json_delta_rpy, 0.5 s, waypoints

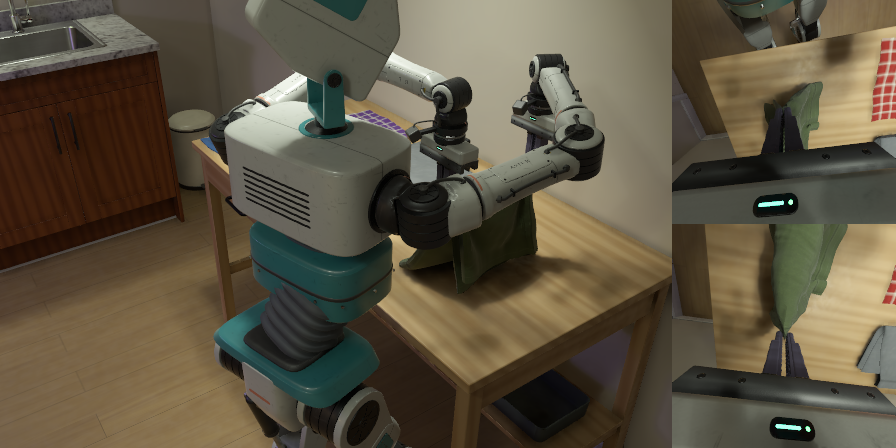R 559 -186 1020, -1 0 -100, 27 96 0, 7. L 308 -115 1021, 1 0 -100, 27 96 0, 4. Base. Camera -774 -798 1771, 62 58 -53, 67 -74 -2

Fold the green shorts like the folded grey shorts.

{"right": {"position": {"x": -0.7, "y": 0.1, "z": 64.8}, "rotation": {"roll": -0.2, "pitch": -0.4, "yaw": -2.5}, "grip": 0.06}, "left": {"position": {"x": -1.6, "y": 12.0, "z": 63.5}, "rotation": {"roll": 0.2, "pitch": 0.4, "yaw": -2.5}, "grip": 0.00}, "base": {"forward": -0.2, "left": 0.0, "turn_left": 0.0}}
